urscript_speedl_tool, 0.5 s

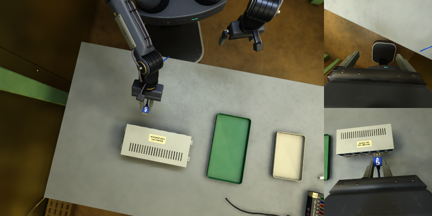R -70 846 94, -12 83 -55, -98 0 20, 24. L 285 792 350, 0 100 0, -99 0 -14, 110. Base. Camera 1046, -1 99 11, 100 1 0

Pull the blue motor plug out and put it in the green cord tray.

speedl(in_tool([0.001, -0.003, 0.001, 0.00, 0.00, 0.00]), a=5) # right
rq_move(255) # right
speedl(in_tool([0.002, -0.003, 0.001, 0.00, 0.00, 0.00]), a=5) # left
rq_move(0) # left
set_base([0.088, 0.156, -0.040])
